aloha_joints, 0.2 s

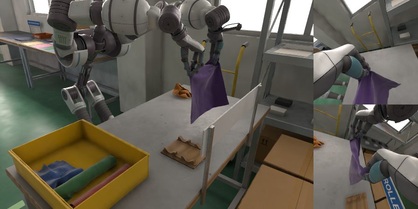R joints 154 29 -124 69 -38 54 146, 896 -105 1176, 0 0 -100, 53 85 0, 0, tips 20 52 153, 30 64 155, 7 58 153. L joints 149 1 -139 39 120 -116 137, 893 147 1173, 0 0 -100, 48 -88 0, 0, tips 20 -51 153, 32 -63 155, 5 -62 154. Torso joints 385. Base. Camera 1386 -961 1465, -56 71 -42, 78 62 1
[2.602, 0.009, -2.433, 0.677, 2.102, -2.024, 2.389, 0.00, 0.020, -0.051, 0.153, 0.032, -0.063, 0.155, 0.005, -0.062, 0.154, 2.687, 0.498, -2.163, 1.205, -0.656, 0.943, 2.543, 0.00, 0.020, 0.052, 0.153, 0.030, 0.064, 0.155, 0.007, 0.058, 0.153, 0.385, 0.000, 0.000, 0.000]

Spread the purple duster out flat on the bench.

[2.602, 0.009, -2.433, 0.677, 2.102, -2.024, 2.390, 0.00, 0.025, -0.082, 0.140, 0.028, -0.041, 0.145, 0.006, -0.054, 0.149, 2.687, 0.498, -2.163, 1.205, -0.656, 0.945, 2.541, 0.00, 0.025, 0.080, 0.141, 0.028, 0.042, 0.146, 0.007, 0.052, 0.150, 0.385, 0.000, 0.000, 0.000]
